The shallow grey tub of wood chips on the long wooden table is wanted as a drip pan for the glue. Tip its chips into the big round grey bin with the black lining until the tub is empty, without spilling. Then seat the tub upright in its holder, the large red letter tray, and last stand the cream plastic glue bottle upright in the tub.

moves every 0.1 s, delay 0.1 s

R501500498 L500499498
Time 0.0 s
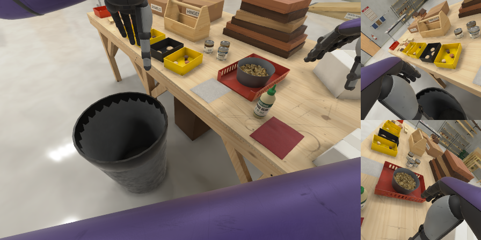C550 R648589391499600500480500598168t526481716i537682718m507683719r478684713l451681680e702502242 L463576402500600500521500402168t526519716i537318718m507317719r478316713l451319680e362531318

hold
Li502500500m501500500r500518502l500504502
Li503500500m502500500r501572489l503539511
Li504500500m503500500r503602448l510593492
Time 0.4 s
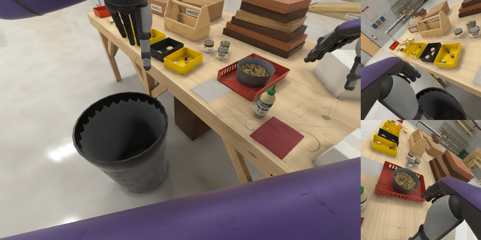C550 R648589391499600500480500598168t526481716i537682718m507683719r478684713l451681680e702502242 L463576402500600500521500402168t526518716i539318718m508317719r478347714l452332686e363531318

Lm503500500r504584408l513604443
L500499499r504537427l508563421
Ll502515441
Ll500499479
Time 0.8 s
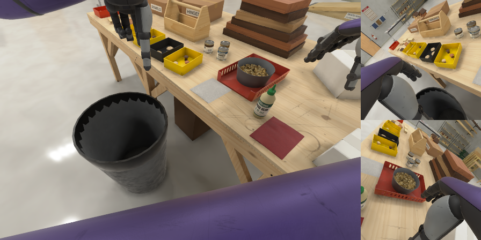C550 R648589391499600500480500598168t526481716i537682718m507683719r478684713l451681680e702502242 L463576402500600500521500402168t526519716i541318718m511317719r482431624l462434614e363531318

Lt500499500i500502501m500501500r500499492l501498491
L504500499501501500500t500491502i500512501m500509500
L510501500502503499500t500486502i500514501m500512500
L520504503503506499500t500486501i500511500m500512500l500500499
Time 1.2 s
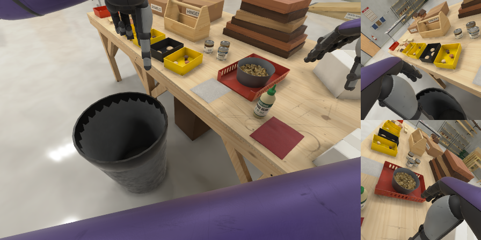C550 R648589391500600500480500598168t526481716i537682718m507683719r478684713l451681680e702502242 L464576402500600501520501402163t526514717i541327720m511323719r483430617l463432605e363531318

L531507506504509499500t500492500i500510499m500512500
L541510508506512498500i500511500m500512500e514517508
L549512509508514497500i501511500m500512500e514521508
L551512510510515496500t500497498i501512500m500512500e514525508
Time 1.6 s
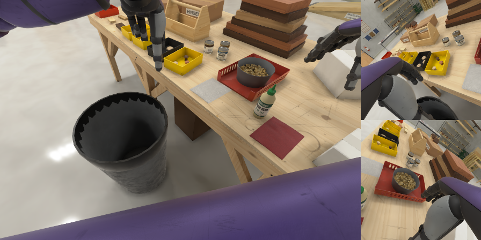C550 R648589391500600500480500598168t526481716i537682718m507683719r478684713l451681680e702502242 L481581407503600508502507400134t526502718i541343720m511341719r483430616l463432604e369536321

L552513510510516495500t500490500i500511500m500512500e515526508
R500499498 L552513510510516495500t500488500i500512500m500512500e514528507
L553513511510516494500t500489500i500512500m500512500e513528506
L552513510510515494500t500490500i500512500m500512500
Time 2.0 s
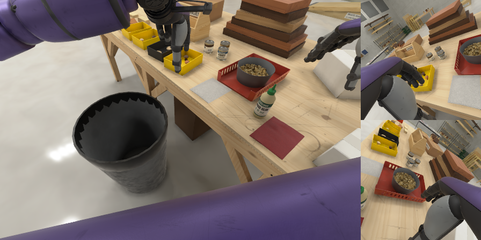C550 R648589391500600500480500598168t526481716i537682718m507683719r478684713l451681680e702502242 L502586412508598516481517403109t526492718i542357720m511355719r483430616l463432604e375541324

L551513510510515494500t500489500i500512500m500512500
L551513511510515494500t500489500i500512500m500512500
L551513512510515493500t500489500i500505500m500512500e517532504
L550512511509514493500t500489500i500505500m500505500e520529504
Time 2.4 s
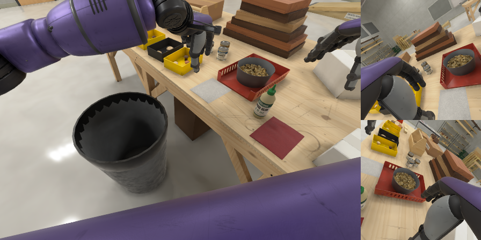C550 R648589391500600500480500598168t526481716i537682718m507683719r478684713l451681680e701501242 L527592419518595524458530414077t526476718i542373719m511373719r483430616l463432604e386551327

L549511511509512494500t500489500i500504500m500504500e522528503
L548511511509510494500t500489500e526528503
L548511511508509494500t500499500i500501500e529521503
L547511511507509495500t500492499i499505499m500505499r500499497l501500498e531507503
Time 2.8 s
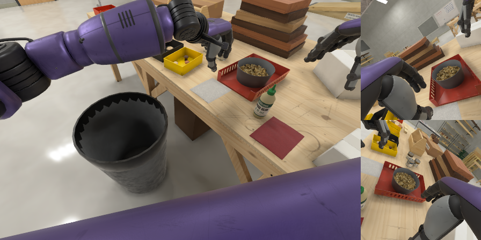C550 R648589391500600500480500598168t526481716i537682718m507683719r478684713l451681680e702501242 L549598424527592528445538426061t527465718i542377719m511376719r483430616l463432604e399555329

L546510511507508495500t500496500i499500500m500501500r500499500l501500500e532504502
L545510511507508495500t500492499i500503499m500503499r500499499l500500499e535513501
L546511510507508495500t501486498i500505499m500505499r500499495l500499496e540519500
L543510510507507495500t499500500i501498500m500498500r500500501l500500501e539519498
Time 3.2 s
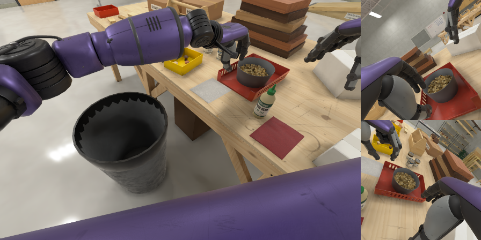C550 R648589391500600500480500598168t526481716i537682718m507683719r478684713l451681680e701501242 L567602429532590529437543435052t527458717i541380719m511379718r483429615l463432603e410553330

L538507508507506495500t499504501e535515497
L528505506506504496500t499507501e530514497
L518503504504502497500e523514497
L509501501503501497500e513512498
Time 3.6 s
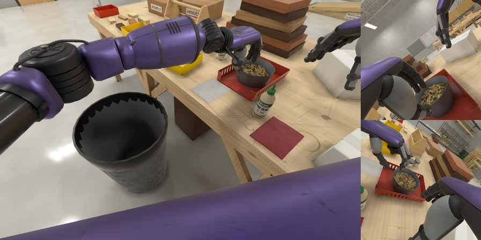C550 R648589391500600500480500598168t526481716i537682718m507683719r478684713l451681680e701501242 L582606433538587531432549445056t526459717i542377719m511377719r483429616l462432604e427556329

Le505509499
hold
hold
hold
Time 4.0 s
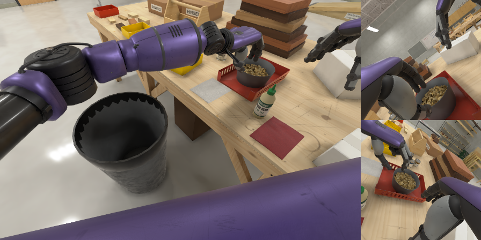C550 R648589391500600500480500598168t526481716i537682718m507683719r478684713l451681680e702502242 L583606434540586532433551446056t526459717i542377719m511377719r483429616l462432605e427557329

hold
hold
L500499495
hold
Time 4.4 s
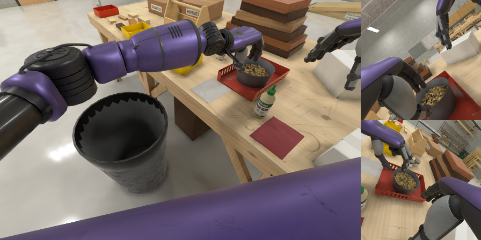C550 R648589391499600500480500598168t526481716i537682718m507683719r478684713l451681680e702502242 L584606434540586532434552446056t526459717i542377719m511377719r483429616l462432605e427557329

hold
Lt500499500
L500502496t500495500i500504500m500504500
L501505497
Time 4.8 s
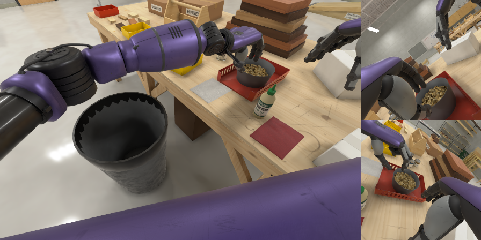C550 R648589391499600500480500598168t526481716i537682718m507683719r478684713l451681680e702502242 L584606434540586532434552446055t526459717i542377719m511377719r483429616l462432605e427557329

L503511497t500496500i500504500m500504500
L504515497t500497500i500504500m500504500
L504518497t500497500m500504500
L502519497t500497500i500504500m500504500
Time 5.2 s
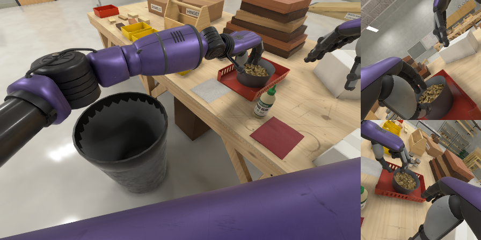C550 R648589391500600500480500598168t526481716i537682718m507683719r478684713l451681680e701502242 L585612434540586532433551446043t526453717i542384719m511384719r483429616l462432605e430561329

L501520496t500497500i500504500m500504500
L501519496t500497500i500504500m500504500
L500516496t500496500i500504500m500504500
L500513496t500496500i500504500m500504500
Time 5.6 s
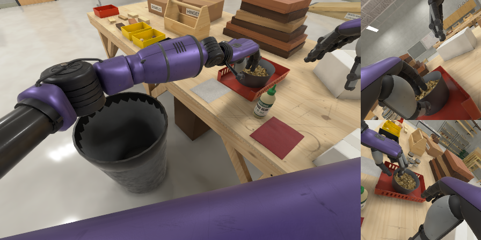C550 R648589391500600500480500598168t526481716i537682718m507683719r478684713l451681680e701502242 L586620434540586532433551446034t527449717i542388719m511389719r483429616l462432605e431567328

L499508496t500496500i500504500m500504500
L500505495t500496500i500504500m500504500
L500502495t500496500i500504500m500504500
Lt500496500i500504500m500504500
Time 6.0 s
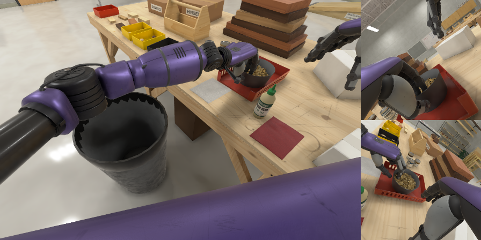C550 R648589391500600500480500598168t526481716i537682718m507683719r478684713l451681680e702502242 L586623434540586532434552446024t527444717i542394719m511394719r483429616l462432605e431569327

Lt499496500i500504500m500504500
Lt499496500i500504500m500504500
Lt500496500i500504500m500504500
Lt500496500i500504500m500504500
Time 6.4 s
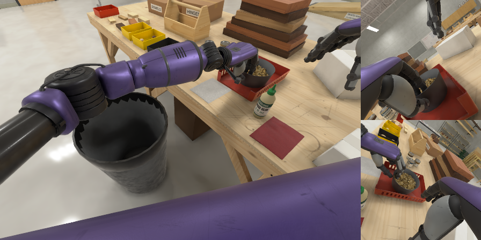C550 R648589391499600500480500598168t526481716i537682718m507683719r478684713l451681680e702502242 L586623434540586532434552446013t526439718i542399719m511399719r483429616l462432605e431569327

Lt500496500i500504500m500504500
Lt500496500i500504500m500504500
Lt500496500i500505500m500504500
Lt500496500i500505500m500504500
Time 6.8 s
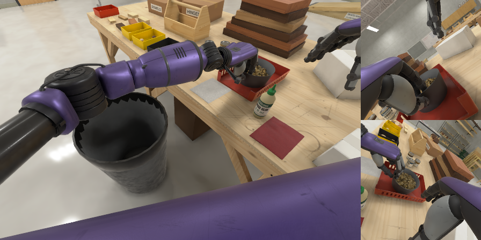C550 R648589391499600500480500598168t526481716i537682718m507683719r478684713l451681680e702502242 L586623434540586532434552446004t526434718i542404719m511404719r483429616l462432605e431569327

Lt500501500i500505500m500504500
Lt500495498i499502499m500502499r500500499l501500499
Lt502483494i497507497m500506496r500500495l501499496
Lt503471490i497511495m499511494l501499495
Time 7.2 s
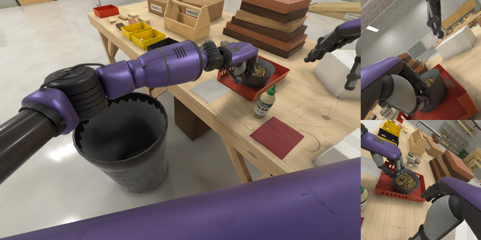C550 R648589391499600500480500598168t526481716i537682718m507683719r478684713l451681680e702502242 L586623434540586532434552446000t526433717i541407719m511406719r483429614l463431603e431569327

Lt503470489i497513495m499512494r500500495l501499496
Lt503471489m499513494r500500495l501499496
Lr500499495l501499496
Lr500499495l501499496
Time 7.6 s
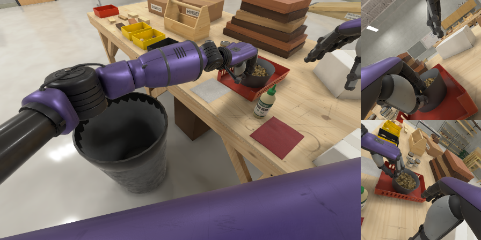C550 R648589391499600500480500598168t526481716i537682718m507683719r478684713l451681680e702502242 L586623434540586532433551446000t526431717i541407719m511406719r483429607l463430597e431569327

Lr499499495l500499496
L500500495500500500500
Lr499499495l500499496
L500499496
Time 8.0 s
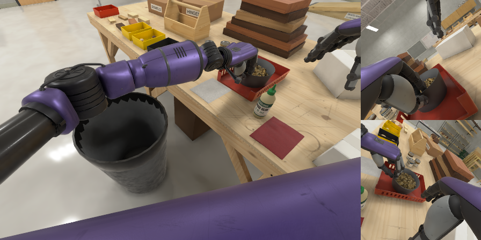C550 R648589391499600500480500598168t526481716i537682718m507683719r478684713l451681680e702502242 L586623434540586532433551446000t526431717i541407719m511406719r483429603l462429593e431569327

L499497496m499513493r500498497l500499497
L499493495
L498486495r500497498l500499499
L495480495e498487502
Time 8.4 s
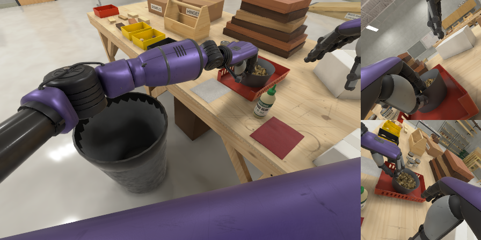C550 R648589391499600500480500598168t526481716i537682718m507683719r478684713l451681680e702502242 L586621434540586532433551446000t526431717i541407719m511406718r483427599l461427590e431568327

L487476494e488486503
L479474492e479487504
L469476489500500500500e468491504
L462478486500499500500e460493503
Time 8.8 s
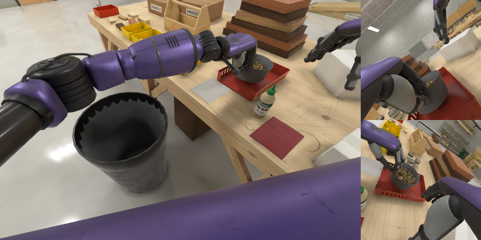C550 R648589391499600500480500598168t526481716i537682718m507683719r478684713l451681680e702502242 L577610433539586534434552445000t526431717i541406719m511406719r483425598l461427589e420562329

L457482483499498500500e455499501
L455486480498496500500e454504498
L454492477498494501500e456508496
L454494476498492501500e459510494
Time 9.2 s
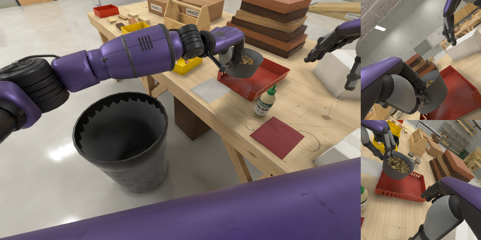C550 R648589391499600500480500598168t526481716i537682718m507683719r478684713l451681680e702502242 L557602426538585538440553440000t526431717i541406719m511406719r483425598l461427589e398567328

L454494476498491501500e463509493
L453494477498490502500e465506492
L452495477498490503500e467502492
L452497477498490503500e468501491
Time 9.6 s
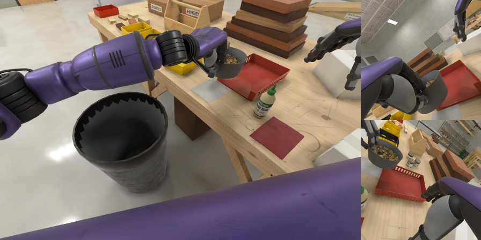C550 R648589391499600499480500598168t526481716i537682718m507683719r478684713l451681680e702502242 L536599417532584544452554431000t526431717i541406719m511406719r483425598l461427589e381573324

L452498479498490503500e468501490
L452499480498490503500e470500490
L451502480497490503500e471501489
L451503480498490503500e471501488
